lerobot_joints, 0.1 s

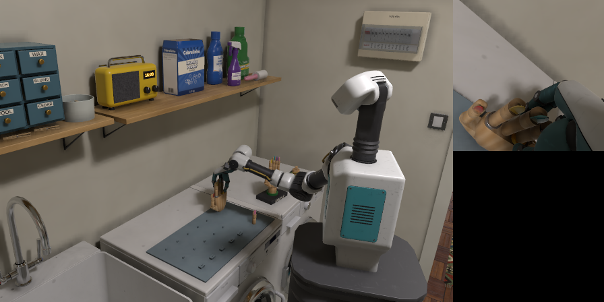R joints 24 42 77 30 -68 11, 522 -561 973, -1 -3 -100, 94 -34 0, 26, tips 15 26 124, 24 67 125, 6 67 125, -10 41 62, -22 40 57. Torso joints 430. Base. Camera 141 981 1761, 21 -91 -35, -97 -24 3
{"j1.pos": 24.5, "j2.pos": 42.0, "j3.pos": 76.6, "j4.pos": 30.3, "j5.pos": -67.9, "j6.pos": 10.6, "grip.pos": 27, "thumb_x.pos": 14.8, "thumb_y.pos": 25.7, "thumb_z.pos": 124.5, "index_x.pos": 23.7, "index_y.pos": 66.8, "index_z.pos": 125.2, "middle_x.pos": 6.4, "middle_y.pos": 67.0, "middle_z.pos": 124.7, "ring_x.pos": -9.9, "ring_y.pos": 40.7, "ring_z.pos": 61.8, "little_x.pos": -21.7, "little_y.pos": 40.0, "little_z.pos": 56.6, "t1.pos": 430.4, "forward.pos": 0.0, "left.pos": 0.0, "turn_left.pos": 0.0}

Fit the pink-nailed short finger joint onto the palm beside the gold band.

{"j1.pos": 25.2, "j2.pos": 43.0, "j3.pos": 78.0, "j4.pos": 31.0, "j5.pos": -70.0, "j6.pos": 11.1, "grip.pos": 27, "thumb_x.pos": 14.9, "thumb_y.pos": 25.8, "thumb_z.pos": 124.5, "index_x.pos": 23.6, "index_y.pos": 67.7, "index_z.pos": 125.2, "middle_x.pos": 6.4, "middle_y.pos": 66.8, "middle_z.pos": 124.7, "ring_x.pos": -9.9, "ring_y.pos": 40.7, "ring_z.pos": 64.8, "little_x.pos": -22.0, "little_y.pos": 40.1, "little_z.pos": 57.6, "t1.pos": 430.4, "forward.pos": 0.0, "left.pos": -0.1, "turn_left.pos": 0.0}
